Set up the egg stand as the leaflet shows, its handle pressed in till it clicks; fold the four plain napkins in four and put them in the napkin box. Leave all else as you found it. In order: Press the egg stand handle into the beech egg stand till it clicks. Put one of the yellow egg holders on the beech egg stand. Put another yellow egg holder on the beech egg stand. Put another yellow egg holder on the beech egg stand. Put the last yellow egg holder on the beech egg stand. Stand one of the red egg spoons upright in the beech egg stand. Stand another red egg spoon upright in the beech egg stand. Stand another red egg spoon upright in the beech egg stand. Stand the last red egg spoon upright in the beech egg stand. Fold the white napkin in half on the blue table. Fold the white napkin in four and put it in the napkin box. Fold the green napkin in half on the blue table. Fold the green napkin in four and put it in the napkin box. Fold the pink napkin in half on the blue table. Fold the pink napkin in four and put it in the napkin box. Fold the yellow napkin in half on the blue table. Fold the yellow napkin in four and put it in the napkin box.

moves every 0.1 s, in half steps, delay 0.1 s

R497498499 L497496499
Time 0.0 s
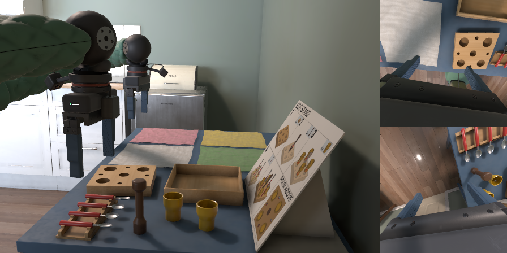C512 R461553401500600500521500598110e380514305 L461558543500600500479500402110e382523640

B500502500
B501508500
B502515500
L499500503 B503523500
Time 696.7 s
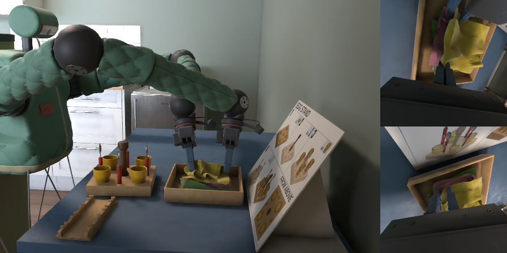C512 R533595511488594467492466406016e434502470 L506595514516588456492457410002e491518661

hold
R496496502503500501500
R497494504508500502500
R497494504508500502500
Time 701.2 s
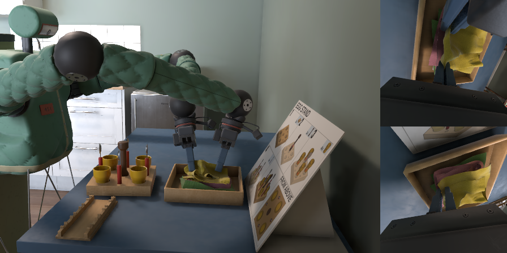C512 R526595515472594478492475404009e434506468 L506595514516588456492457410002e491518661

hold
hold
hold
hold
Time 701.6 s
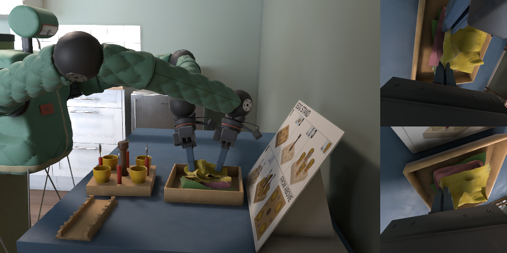C512 R526595515472594478492475404003e434506468 L506595514516588456492457410002e491518661

hold
R499498503
R501498502
R503496501499500498500
R503496501498500496500
R505496502498500496500
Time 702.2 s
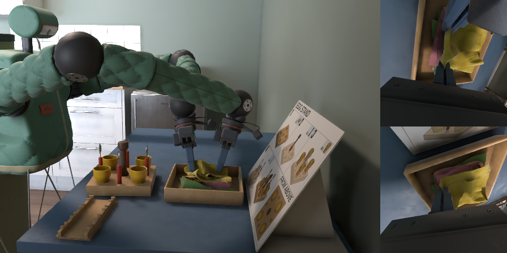C512 R526595514473594478491475404003e434506468 L506595514516588456492457410002e491518661

R507496501498498496500
R509496500497498495500e513506516
R509496500499498494500
R509496500499498494500
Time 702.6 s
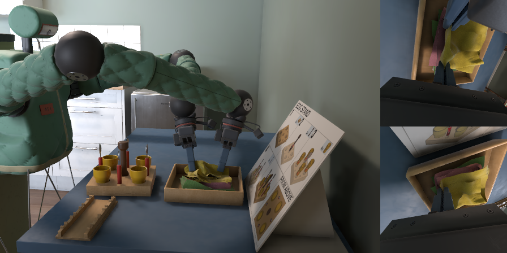C512 R528595514476594476492474404003e434505469 L506596514516588456492457410002e491518661

R511496499498498492500
R511496499497498490500
R510496497498498492500
R508494498496498493500
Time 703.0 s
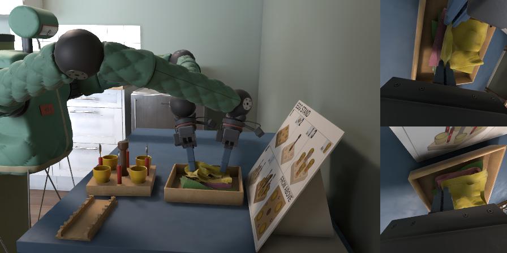C512 R530596514481595475492473404003e434504469 L507595514516588456492457410002e491518661

R506494499
hold
R503496501501500497500
hold
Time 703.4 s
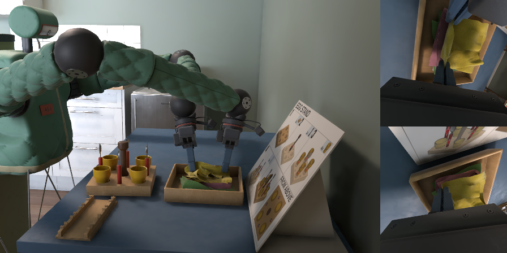C512 R531596513483595473492472404003e434504469 L507595514516588456492457410002e491518661

hold
hold
R501492502 L495492503498500501500
R501488502497500499500 L495490503
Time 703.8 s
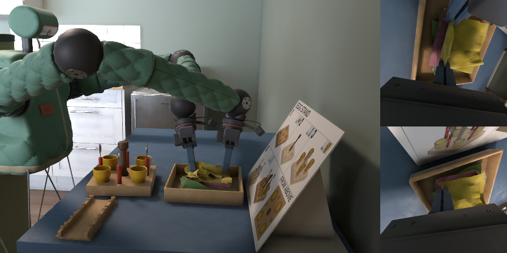C512 R531595513483595474492472404003e434504469 L507595514516588456493456410002e491518661

R498482501495500498500 L495484503496502502500
R498476501495498498500 L493478504496502502500e502506504
R498470501492498498500 L493472504495502503500
R497468499492500498500 L494468501494500501500
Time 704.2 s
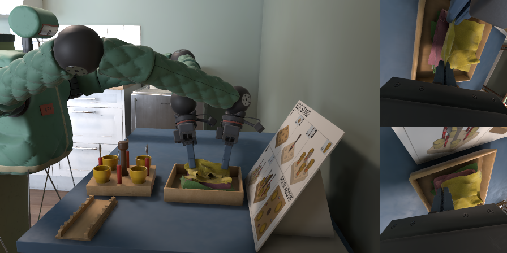C512 R531591513483594470492468406003e434501470 L506591514515587453492454411002e491516663

R499470498490500499500 L496470500494500501500
R500468496491500500500 L494470497
R500468496489500501500 L494470494496502500500
R498468492488500500500 L493468492494502501500
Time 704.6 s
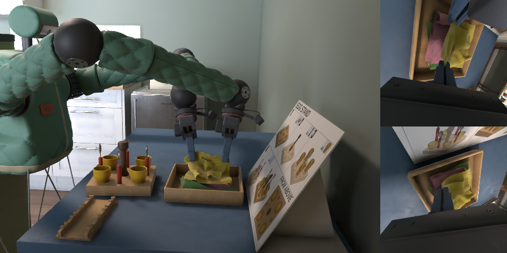C512 R530586512483592464492462408003e433497472 L506586513515586451492451413002e491516665

R500468491488500500500 L493468492494500501500e501506497
R499468489488500500500 L494470489494500501500e501504493
R498470488489500501500 L493470488494500501500
R498472488491500500500 L493472488494500501500
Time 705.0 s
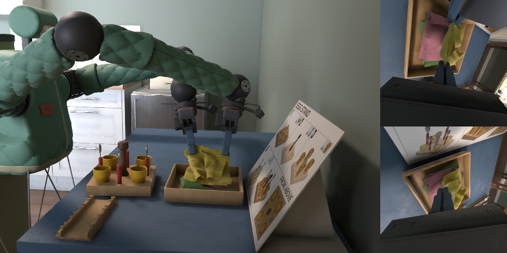C512 R530580509482588457492455411003e433494474 L506580511514584447493448415002e491514665

R499472485491500500500 L495472487
R499472485490498499500 L495474487496502500500
R499474482490498499500 L494474485494502501500
R497474481491500500500e508496514 L493476483494500501500
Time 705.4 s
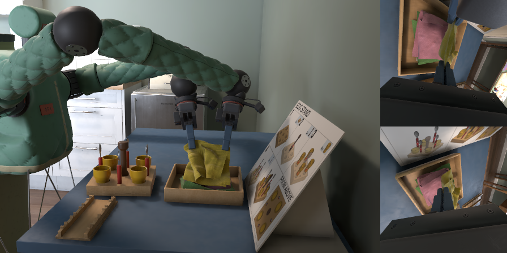C512 R530575506483585451493449414003e432491475 L506575507514582444493445417002e491514664

R498478483494500501500 L493478483496500500500
R499480485496500500500 L493482483
R498486488496500500500 L494486489497500499500
R498488492 L494490494
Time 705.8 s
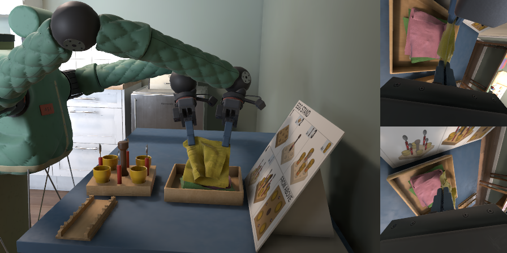C512 R529572502482583448493446416003e431488475 L505572504514581443493443418002e490513661

hold
R501494502499500498500
hold
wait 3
R499496498 L495496498
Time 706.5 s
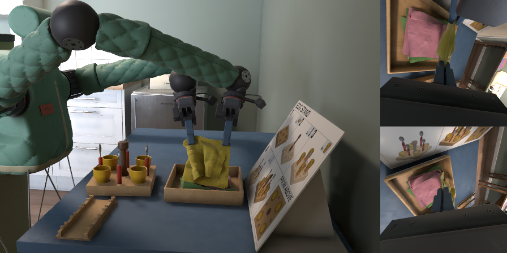C512 R529571501482583448493446416003e431488475 L505572503514580442493443418002e490513661

R499496494502500499500 L495494496
R499494487506500499500 L495494487502500499500e500506475
R498492480511500499500 L496494480504500498500e499504464
R496492472514500497500 L495492473505500497500e498504458
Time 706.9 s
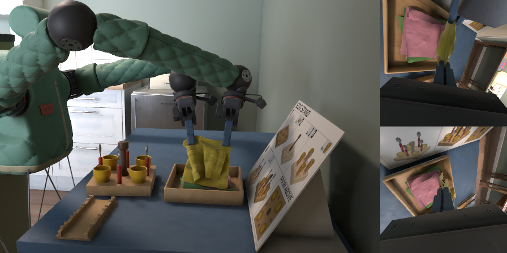C512 R529571499482585451492449414003e429489472 L505571500515581443493444418002e490512657

R495492471514498497500 L494492472506500499500e497508454
R494492469515498499500 L494492472506500499500e496506452
R496494472515500499500 L496494472504500498500e496508452
R497496470515500499500 L495494471504500498500e495508453
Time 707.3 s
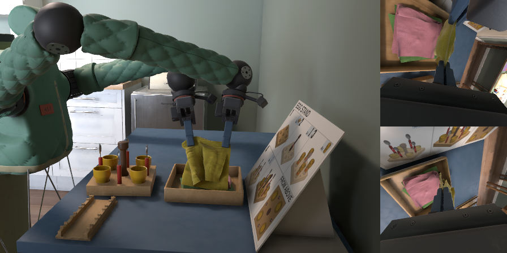C512 R529570492483591461492460409003e424491465 L505570494516583447492447415002e488510649

R495498471517500498500 L494496472506500499500
R495498471517500498500 L494498472506500499500
R495498473518500499500 L494500472506500499500
R494500472520500498500 L492500473506500499500
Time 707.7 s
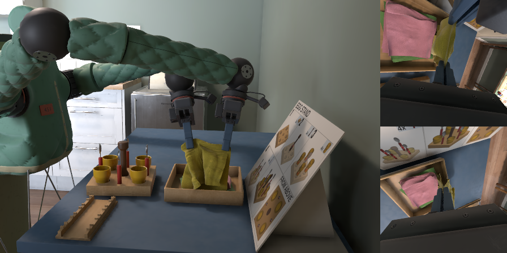C512 R528571485484595473492472404003e419495457 L504571487516586451492452413002e486509640

R495502471520500498500 L492500473506500499500
R494504472519500497500 L492504473506500499500
R495506473517500498500 L494504472506500499500
R494504472515500499500 L491504471504500500500e489514447
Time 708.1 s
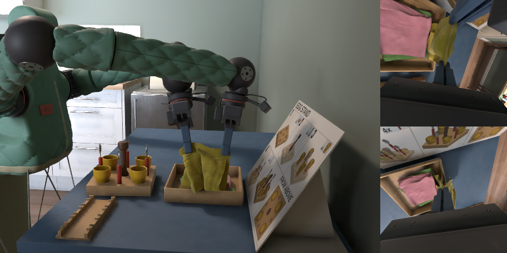C512 R527572478485598487492486401003e414500450 L503572481517588455491456410002e484510631

R495502471511500499500 L492502473503500501500
R494502472508500498500 L492502473
R493504470508500498500e502520492 L491504471502500499500
R494504469506500499500 L492504468
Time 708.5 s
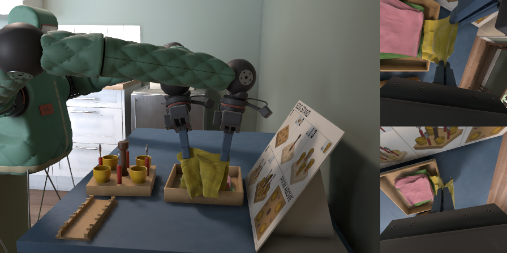C512 R525574471486599495491494401003e410503446 L501574473517589458492458409002e482510624

R494504469506500499500 L492504468
R493506470506500499500 L491504471
R494506469506500499500 L491504471
R494506472504500500500 L491504471500500500500
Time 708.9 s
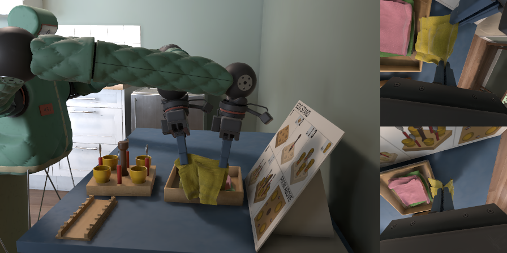C512 R524576464486599499491498400003e407506443 L500576467517589458492459409002e480513616

R495508473504500500500 L492506473e486522453
R494510472504500498500 L492508473500500500500
R494512472504500498500 L492510473
R494514472504500498500 L489514472502500499500
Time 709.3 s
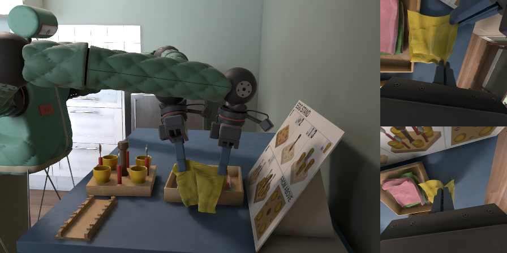C512 R523578458487599503492502400003e405509440 L499578460517589458492459409002e477515609

R495516473504500500500 L492518473
R495516475 L491518475
R496518477502500499500 L492518477500500500500
R496518477 L493518479
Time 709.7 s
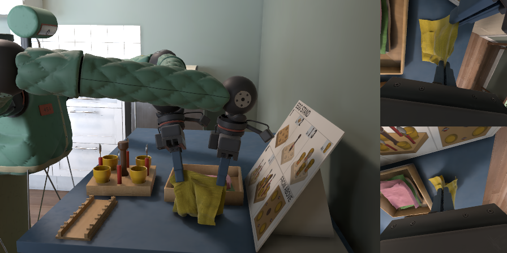C512 R522583452486599506491504400003e403512438 L498583454517590459492460409002e475518603

R495520478502500499500 L491522480502500499500
R495522482502500499500 L492524482e481532458
R497524481502500499500 L492524482
R497526481e516522505 L490524482503500501500
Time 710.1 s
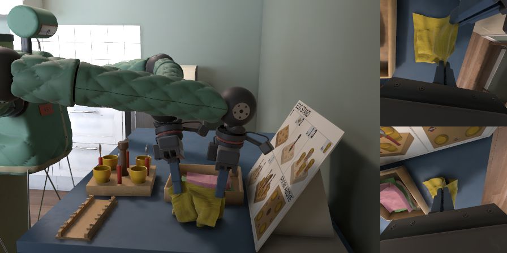C512 R521588447486599507492506401003e403515437 L497588449517590460491461408002e472522597

R496526484501500497500e515522503 L491526484
R496526484e515522503 L491528484
R496526484e520528503 L492526486
R498524488e518528504 L493524488
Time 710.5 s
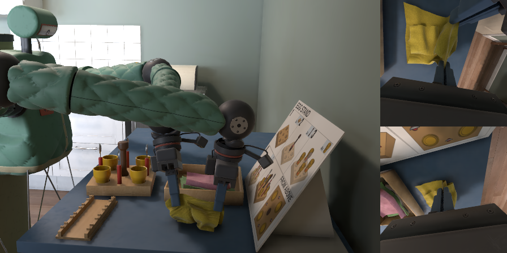C512 R520595443487599508492507401003e402517436 L496595445517591461492462408002e470526592

R498522492e519524506 L494522489
R500514496 L495514496
R500506500 L496506500
R501500502 L496500502
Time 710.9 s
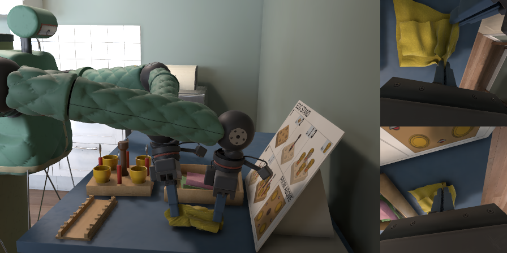C512 R520599441487599508491507401003e402519435 L496599443517591461492462408002e469529590

hold
hold
hold
L497496504
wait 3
L497496504500500500520
hold
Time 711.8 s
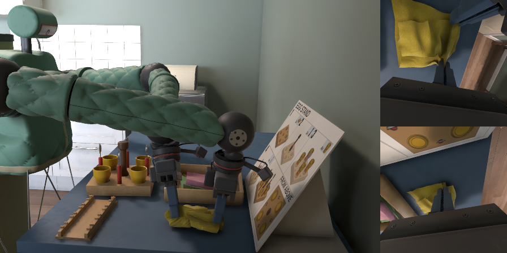C512 R520599441487599508491507401003e402519435 L496599443517591461491462408002e469529589

hold
hold
hold
hold
L497494504
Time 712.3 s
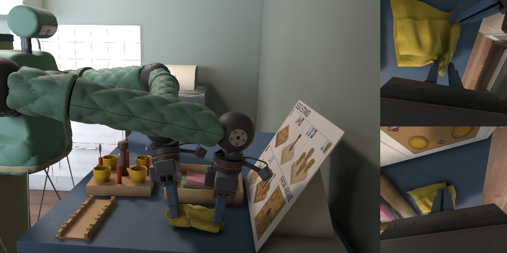C512 R520599441487599508492507401003e402519435 L496599443517591461492462408022e469529589

L496490505
L496484505
L496474509
L496466514500500500505
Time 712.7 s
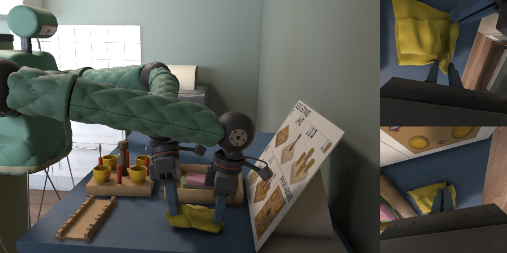C512 R521599441487599508492507401003e402519435 L495596444517591461492462408022e469527590

L498460517499502498500
L496464518501506497509
L495474516503512496500
L497484515502520495500e502510499
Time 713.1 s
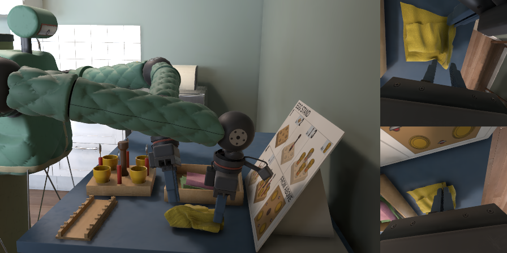C512 R520599441487599508492507401003e402519435 L495590447517591461487463408031e471524594

L497490515502526492500
L497492515504526491500
L497494515504528491500
L498496517504528491504
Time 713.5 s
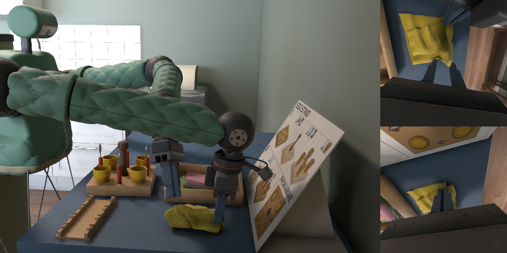C512 R521599441487599508492507401003e402519435 L495589450515591460466467412031e473523598

L498496517503528489500
L497496515503528489500
L497496515504530491500e503520501
L497496515502530492500e504518498
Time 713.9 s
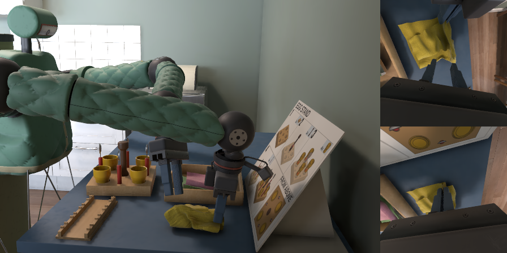C512 R521599441487599508492507401003e402519435 L495589453512591460444473422035e475524601

L498494517502528492500
L498494517504528491504
L497494515504528491500
L497496515504528491505
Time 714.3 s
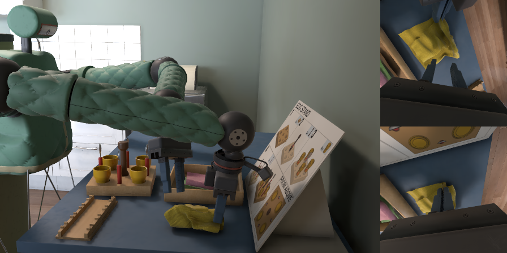C512 R521599441487599508492507401003e402519435 L494588456510591460428479434038e477524604

L499498514504528491500
L502500512502528492500
L506502511502530492500e501528493
L507504508502530492500e498526488
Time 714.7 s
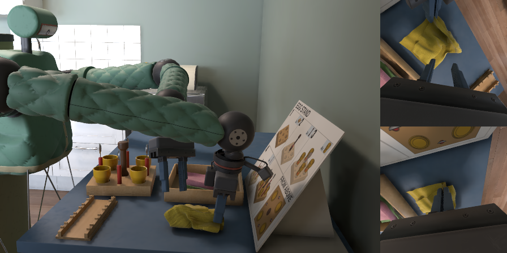C512 R521599441487599508492507401003e402519435 L495589458507591460415485450040e479526606

L507504505503530494500
L507506508503528494503
L507506508503528494500
L507504508502528492500
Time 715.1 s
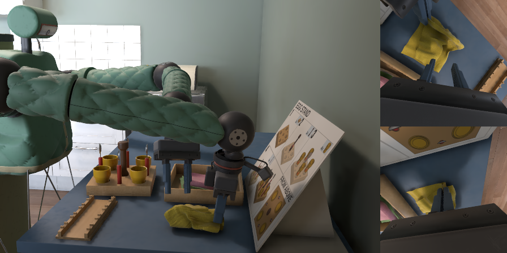C512 R521599441487599508492507401003e402519435 L497591459503592461405491470040e479530607

L507504508501530493500
L507504508502530495504
L509506509503530494500e493528479
L508506507503528494500e490520478
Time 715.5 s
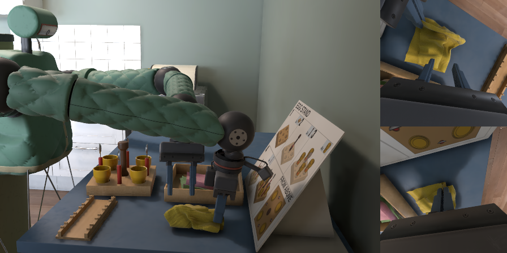C512 R521599441487599508492507401003e402519435 L499593460499593463400496494044e480533607

L508506507502528492500e491524480
L506510506502524495500
L505516504501514497500
L504520503
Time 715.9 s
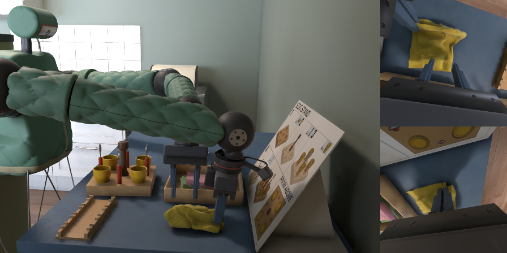C512 R520599441487599508492507401003e402520435 L501596461497593464400500508044e480536606

L501514502
L501506502
L499502503
hold
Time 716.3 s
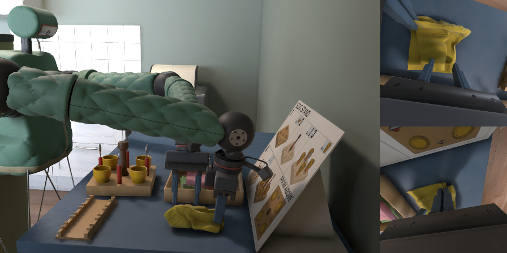C512 R520599441487599508492507401003e402520435 L502599461497593464400500509044e480538606

hold
hold
L499500503
L499504503
L501508502501500497500
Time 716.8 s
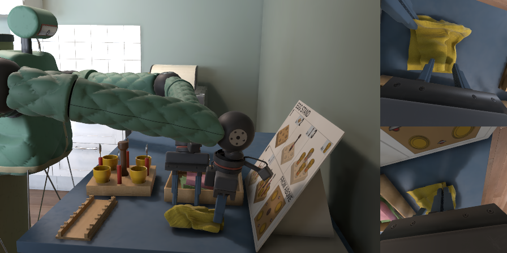C512 R520599441487599508492507401003e402520435 L502600461497593464400500508044e480539606

L501510502
L499508503
L499506503
L499502503
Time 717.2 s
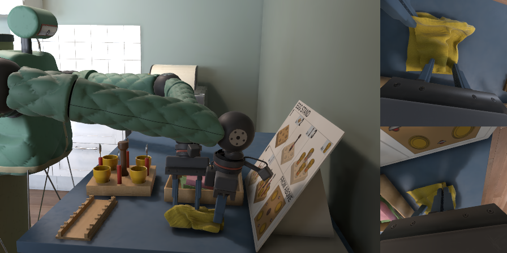C512 R521599441487599508492507401003e402520435 L502602461498593464400501508044e480540605

hold
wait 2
L498498501
L499502503
L499502503
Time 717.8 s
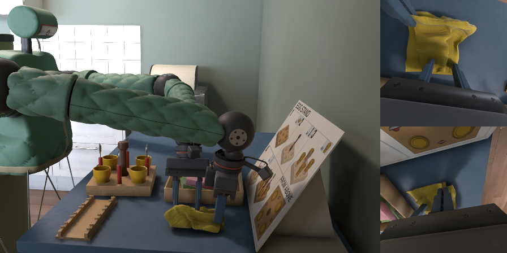C512 R520599441487599508492507401003e402520435 L502603461498593464400501509044e479540605

L499502503
L496502502
L496504502
L498504501
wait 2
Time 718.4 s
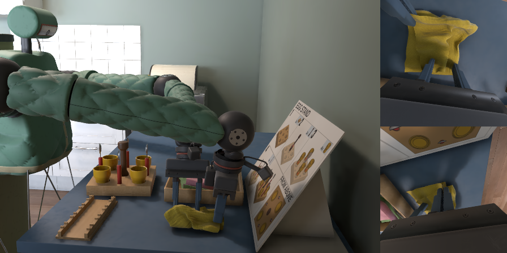C512 R520599441487599508492507401003e402520435 L502604461498593464400501508044e479541605

hold
L499502503501500502500
hold
hold
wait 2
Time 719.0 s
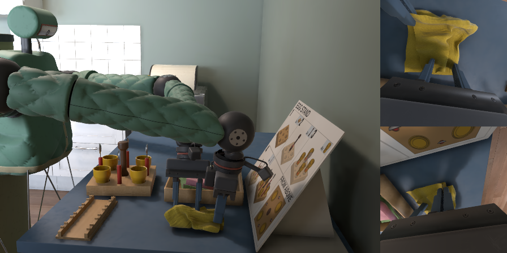C512 R520599441487599508492507401003e402520435 L502604461497594465400500509044e479541605

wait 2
L499502503500500500509
L504502503
L507502501500500500517
L510502501
L507502501500500500508
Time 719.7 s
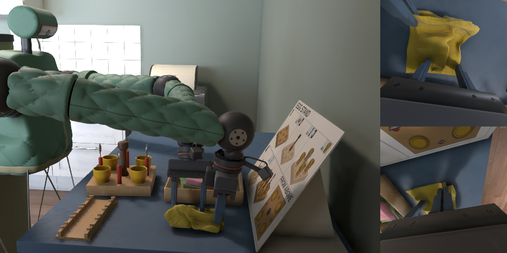C512 R520599441487599508492507401003e402520435 L504604461497593465400500509068e479542604

L508502502
L508504502500500500509
L511502503
L511504503500500500508
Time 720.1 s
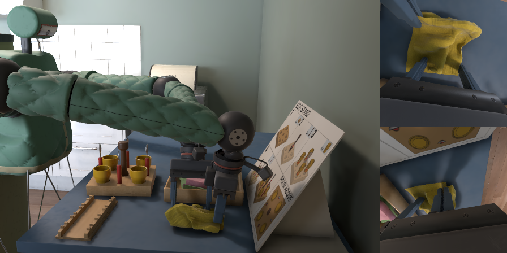C512 R520599441487599508492507401003e402520435 L505604460497593465400500509077e479542604

L510504501
L508502502501500502509
L508502502
L506504503
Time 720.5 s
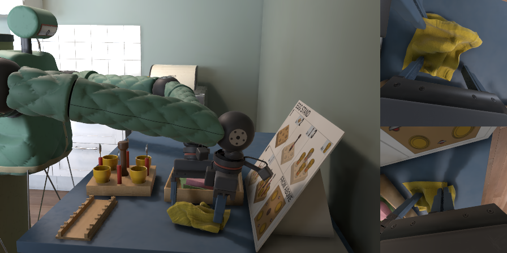C512 R520599441487599508492507401003e402520435 L508604460497593465400500509093e478543603

hold
hold
R497496504503500501500 L499502503
R499496503507500501500 L499500503498500501500
R498496501511500499500 L499498503496500502500
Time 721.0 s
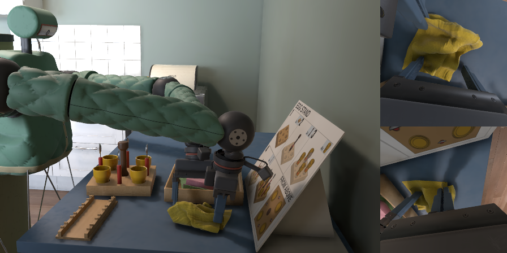C512 R520599441487599509492508401003e402520435 L508604460497593464400500509093e479543603

R498496501515500499500 L499494503495500503500
R496494502517500498500 L499492503495500503500
R496496502517500498500 L499490503495500503500
R496496502515500499500 L497488504
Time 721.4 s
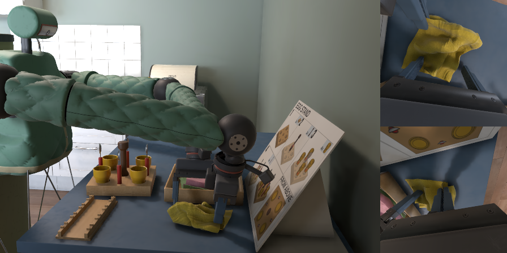C512 R520599441489597521492521402003e401523434 L508603460496592461400499509093e480544605

R498496501511500499500 L497490504497500499491
L502494504497500499500
R497496504 L506496503498500501473
L511496503
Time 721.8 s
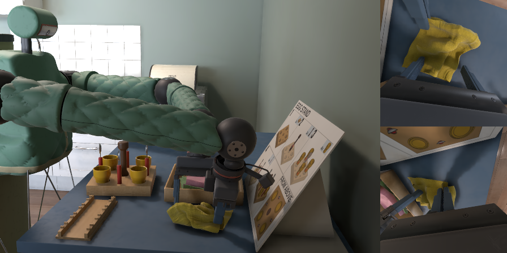C512 R520599441489596526492525404003e400525433 L509602460495591459400499509067e480544606

L514496501500500500490
L514496501
L512496500500500500497
L505500502
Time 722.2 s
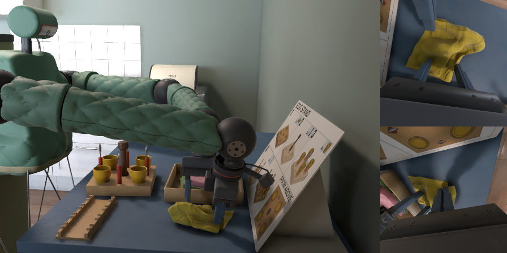C512 R520599441489596526492525404003e400525433 L512602460495591460400499509054e479545605

L501504502
L499504503499498498500
hold
L499498503
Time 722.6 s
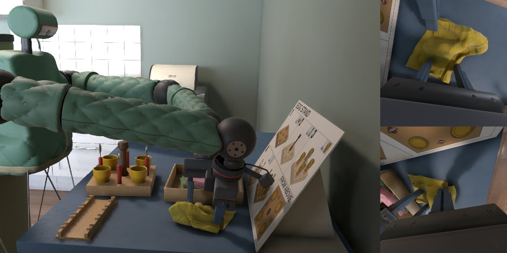C512 R520599441489596526492525404003e400525433 L512603460496591459400499508054e480546605

L496498502500500500503
L496498502
hold
hold
